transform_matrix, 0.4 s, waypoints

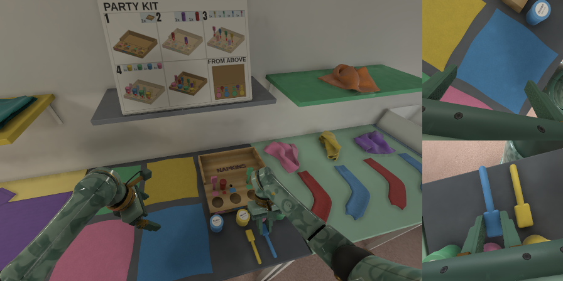R 316 -264 40, -44 0 -90, -1 100 0, 25. L 407 123 171, 11 -32 -94, -94 -34 1, 110. Base. Head -12 42. Camera 116 -18 709, 73 -16 -67, -21 -98 0
right matrix: -0.899 -0.012 -0.438 0.316 -0.011 1.000 -0.004 -0.264 0.438 0.001 -0.899 0.040; gripper: 0.025
left matrix: 0.326 -0.939 0.111 0.407 -0.883 -0.345 -0.319 0.123 0.338 0.006 -0.941 0.171; gripper: 0.110
base: 0.000 0.000 0.000
head: -0.211 0.733

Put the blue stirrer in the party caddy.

right matrix: -0.960 0.018 -0.278 0.332 0.021 1.000 -0.010 -0.256 0.278 -0.015 -0.960 0.076; gripper: 0.014
left matrix: 0.327 -0.939 0.112 0.407 -0.883 -0.345 -0.319 0.123 0.338 0.006 -0.941 0.171
